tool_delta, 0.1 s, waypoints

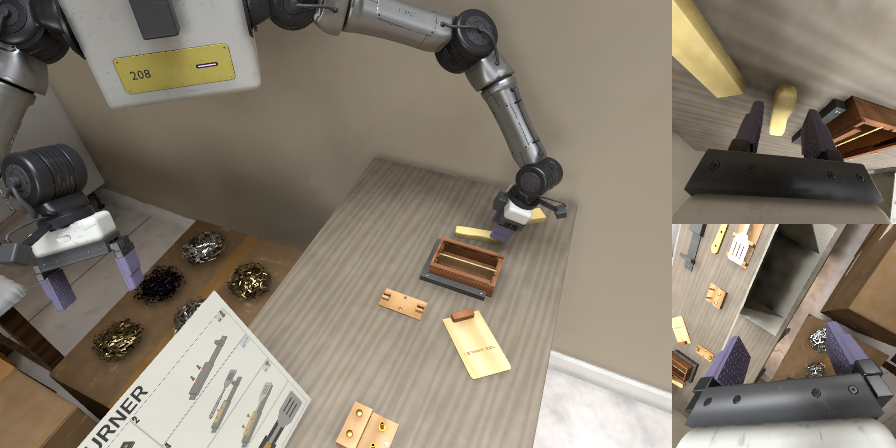R -377 474 379, 21 87 -45, -97 12 -21, 94. L 353 761 746, -26 96 9, -31 1 -95, 48. Base. Camera 811, -5 69 72, 100 7 0

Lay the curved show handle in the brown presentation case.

R500500500500499500500 L506500522500501500500 B500500500
